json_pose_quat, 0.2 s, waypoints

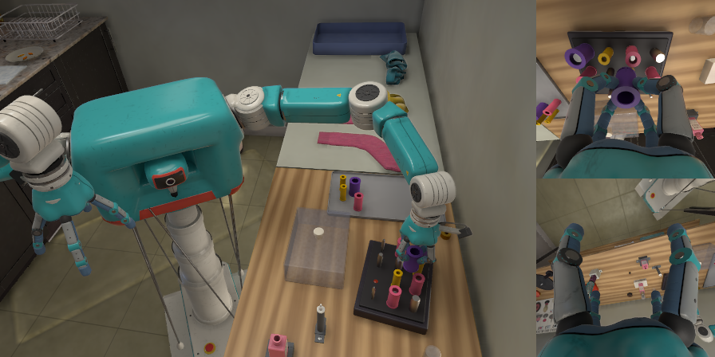R 468 -135 485, 0 0 -100, 0 100 0, 126, tips 0 -73 123, 72 0 123, 0 72 123, -72 0 123. L 513 517 175, -1 0 -100, 99 11 -1, 29, tips 0 22 121, 21 0 122, 0 -21 122, -21 0 122. Base. Camera 989 54 969, -73 19 -66, 31 95 -8
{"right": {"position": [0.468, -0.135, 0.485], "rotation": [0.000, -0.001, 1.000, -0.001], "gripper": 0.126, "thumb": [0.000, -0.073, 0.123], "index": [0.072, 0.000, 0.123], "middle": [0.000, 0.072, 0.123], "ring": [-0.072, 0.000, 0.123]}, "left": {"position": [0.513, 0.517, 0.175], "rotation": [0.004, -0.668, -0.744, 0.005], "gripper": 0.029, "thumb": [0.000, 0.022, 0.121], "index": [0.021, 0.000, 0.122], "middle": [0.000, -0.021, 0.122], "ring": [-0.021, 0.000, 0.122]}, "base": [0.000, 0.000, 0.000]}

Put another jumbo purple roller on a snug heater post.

{"right": {"rotation": [0.000, 0.000, 1.000, 0.000]}, "left": {"position": [0.557, 0.500, 0.172], "rotation": [0.003, -0.668, -0.744, 0.003], "gripper": 0.014, "thumb": [0.000, -0.007, 0.102], "index": [-0.019, 0.000, 0.089], "middle": [0.000, 0.019, 0.090], "ring": [0.018, 0.000, 0.090]}}
